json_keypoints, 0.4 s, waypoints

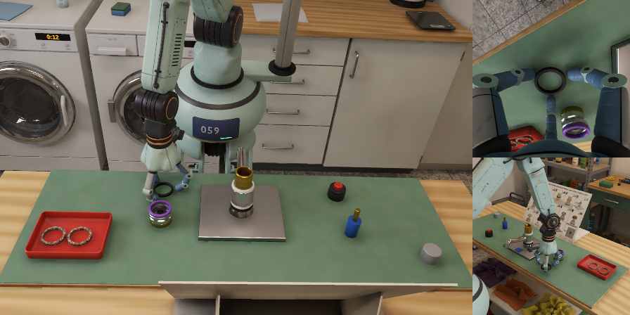R 362 -131 20, -1 0 -100, 82 57 0, 59, tips 0 -37 139, 32 19 139, -32 19 139. Base. Camera 1176 -7 764, -79 5 -62, 3 100 5
{"arm": {"points": [363.3, -131.1, 139.6, 330.2, -153.3, 19.8, 394.6, -108.5, 19.5], "thumb": [0.0, -37.2, 139.5], "index": [32.3, 18.7, 138.8], "middle": [-32.3, 18.5, 139.2]}, "base": [0.0, 0.0, 0.000]}

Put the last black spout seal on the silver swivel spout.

{"arm": {"points": [363.1, -131.1, 134.5, 332.2, -152.0, 14.7, 392.6, -109.7, 14.4], "thumb": [0.0, -35.2, 137.4], "index": [28.3, 15.7, 132.8], "middle": [-28.3, 16.6, 133.2]}, "base": [0.2, 0.5, 0.000]}
